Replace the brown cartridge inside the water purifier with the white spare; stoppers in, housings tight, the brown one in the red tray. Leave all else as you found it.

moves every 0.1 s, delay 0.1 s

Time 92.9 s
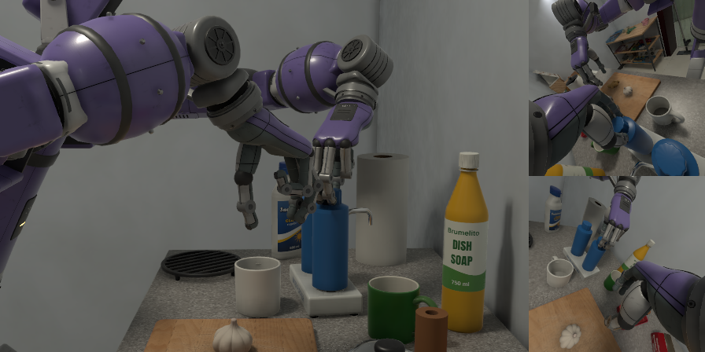C509 R500542443500600500586500552050t515514624i524579625m506579625r490540566e428512379 L523545489500600500545501589031t517477625i524430625m506430626r490458557e486511558

Lt498504500i500497500r500501505
Lr500501506
Lr500501506
L501501500t499500500
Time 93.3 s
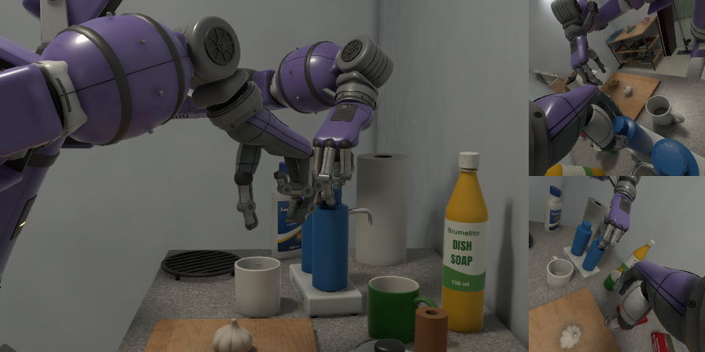C509 R500542443500600500586500552050t515514624i524579625m506579625r490540566e428512379 L523545489500600500545500589038t516480625i524427625m506427626r490460563e486511558

hold
Lr500500501
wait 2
L499500500500492500500
L500500500501481500500e497499522
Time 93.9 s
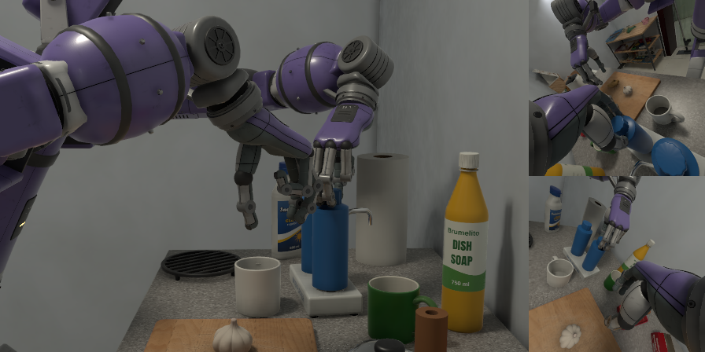C509 R500542443500600500586500552050t515514624i524579625m506579625r490540566e428512379 L523545488500600500541500591038t515480625i524427625m506427626r490460566e486511559

L500500501501467500500
L500499501500454500500e491492542
L500499501499450500500
L500499500499451500500
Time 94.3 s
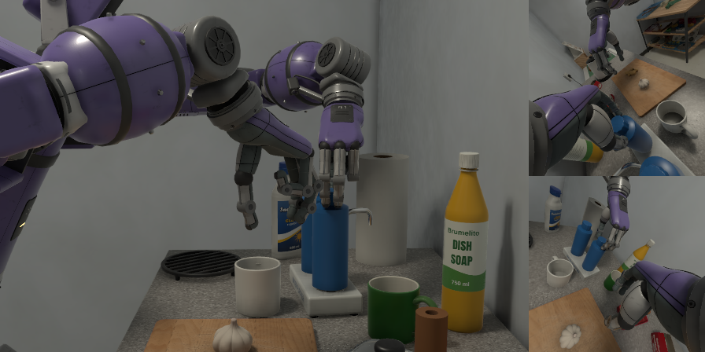C509 R500542443500600500586499552050t515514624i524579625m506579625r490540566e428512379 L523545489500600501491499600038t515480625i524427625m506427626r490460566e483508574

L499500499500452500500e493475514
L499500499500452500500e497479503
L500500500500452500500e502490492
L500500499500449500500
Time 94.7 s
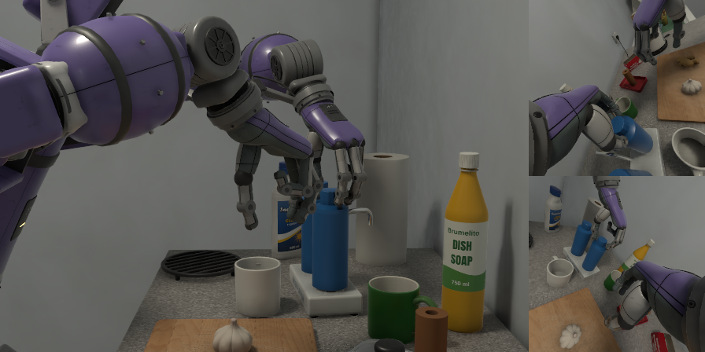C509 R500542443500600500586500552050t515514624i524579625m506579625r490540566e428512379 L523545489500600501429499570038t515480625i524427625m506427626r490460566e481501576

L501499499500445500500
L501500499500445500500e506484461
L500501500500445500500e504483455
L500500500501445500500
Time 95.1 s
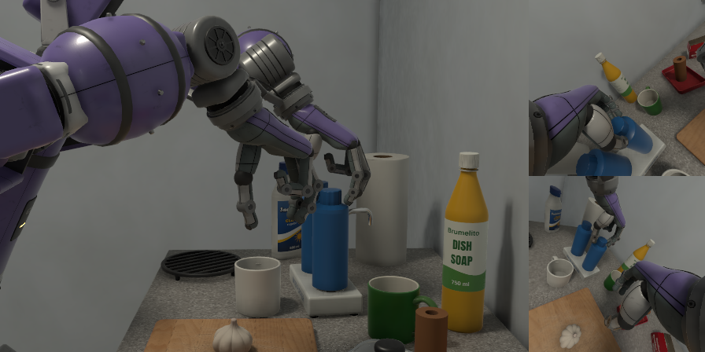C509 R500542443500600500586500552050t515514624i524579625m506579625r490540566e428512379 L523545489500600500400500500038t515480625i524427625m506427626r490460566e483494561

L500500500501445500500e501495447
L500500499501444500500
L499500500501446500500t500496500i500504500m500504500
L498501499501457501500t500494500i500505500m500506500e495506460
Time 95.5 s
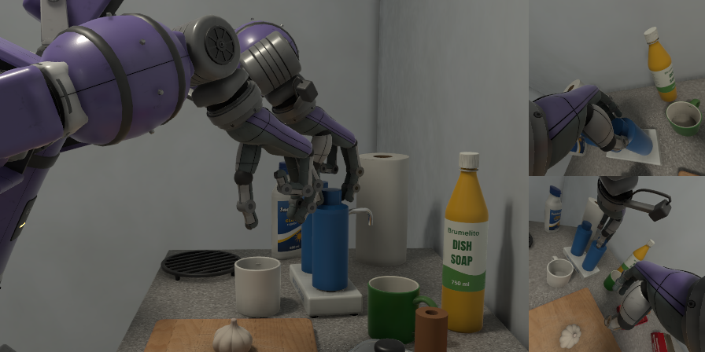C509 R500542443500600500586500552050t515514624i524579625m506579625r490540566e428512379 L523545489501600500438500421036t515479625i524428626m506428626r490460566e483495540

L499500500500472501500i500506500m500506500
L500499500500496500500t500499500i500502500m500502500e498495495
L500501500500519500500t501488497i499505499m500505498r500500499e501491515
L500500501500539500500t503475492i498511497m500511495r500500497
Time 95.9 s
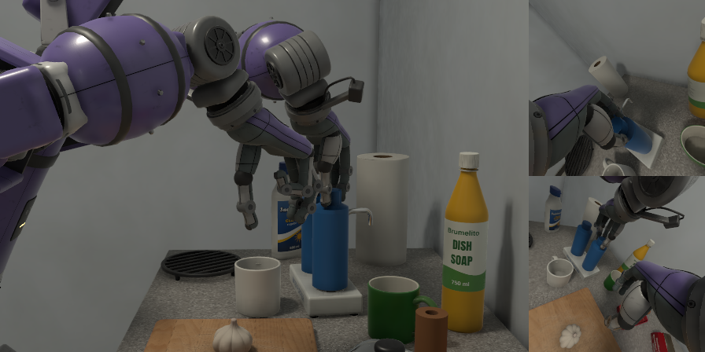C509 R500542443500600500586500552050t515514624i524579625m506579625r490540566e428512379 L523545488500600500447500415027t515475625i524433625m506433625r490460565e482494536

L500500501500551500500t503467487i498514495m500515493
L501500501500555500500t501470489m500513494r500500497e501493550
L501500501499555500500i498514495m500514495r500500497
L501500501499555501500i498513496m500513496e497504552
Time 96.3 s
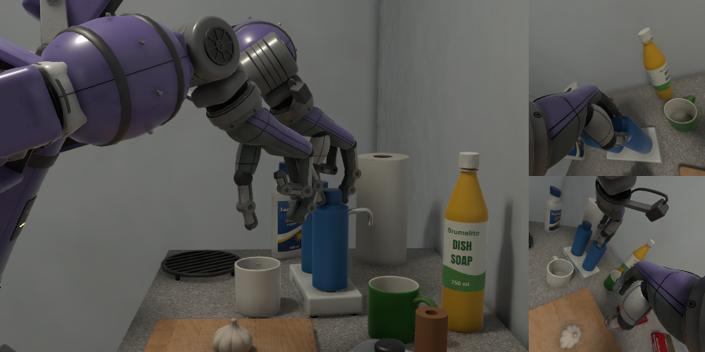C509 R500542443500600500586499552050t515514624i524579625m506579625r490540566e428512379 L523545488500600501406500465023t517473624i524435625m506435624r490460562e483491556

L501500501500555500500t499473491m500512496r500500497
L501500501500555500500t498476492i499511497m500510496e494512543
L501500501499556500500t497480494i499509498m500508497r500499497
L501500501499554500500t496483495i499507498m500507498
